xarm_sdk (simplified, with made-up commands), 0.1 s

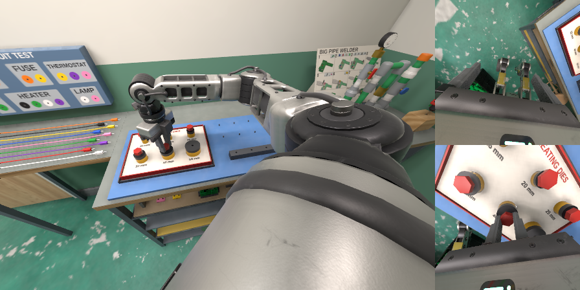R 453 -242 840, 0 0 -100, 24 -97 0, 24. L 360 136 1057, 0 0 -100, 0 -100 0, 110. Base. Head -53 46. Camera 88 -65 1215, 42 -56 -72, -80 -60 0
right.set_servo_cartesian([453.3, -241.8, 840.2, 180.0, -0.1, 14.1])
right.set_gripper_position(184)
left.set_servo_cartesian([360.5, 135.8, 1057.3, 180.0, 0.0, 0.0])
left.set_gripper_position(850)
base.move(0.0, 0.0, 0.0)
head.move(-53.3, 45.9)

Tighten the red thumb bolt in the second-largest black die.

right.set_servo_cartesian([453.3, -242.1, 840.1, 180.0, -0.1, 11.1])
right.set_gripper_position(0)
left.set_servo_cartesian([360.5, 135.7, 1057.3, 180.0, 0.0, 0.0])
base.move(-0.1, 0.0, 0.0)
head.move(-53.2, 45.8)
